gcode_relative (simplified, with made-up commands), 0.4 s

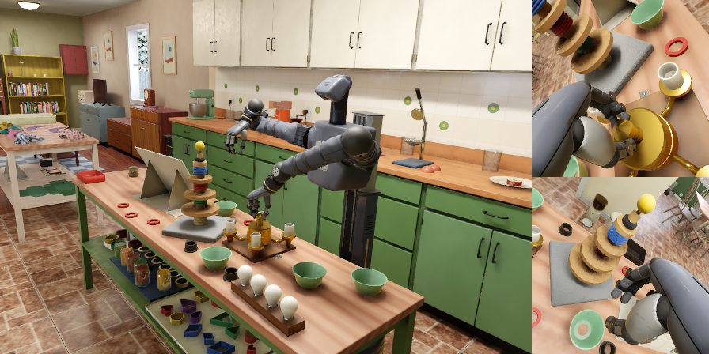R 429 -210 321, 0 0 -100, 98 21 0, 25, tips 15 27 125, 24 66 125, 6 67 125, -10 41 66, -22 39 59. L 452 111 129, 0 0 -100, -48 88 0, 23, tips 16 -27 124, 24 -66 125, 6 -65 125, -10 -41 57, -22 -41 51. Base. Camera 1036 1418 663, -41 -88 -26, -91 41 3

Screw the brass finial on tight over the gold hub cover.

T1 G91 G1 X0.0 Y0.0 Z0.0 A0.0 B0.0 C0.0 S24.4
T2 G91 G1 X0.4 Y-0.2 Z0.2 A0.0 B0.1 C-25.0 S8.1
